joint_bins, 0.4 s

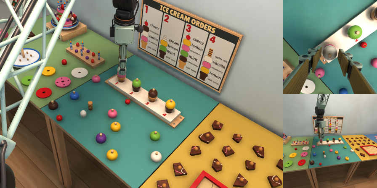R joints -26 59 85 0 36 71, 828 396 115, 0 0 -100, -71 -71 0, 52. Torso joints 224. Camera 62 -288 883, 60 43 -67, 64 -76 9

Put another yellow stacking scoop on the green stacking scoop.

128 123 129 128 132 126 81 128
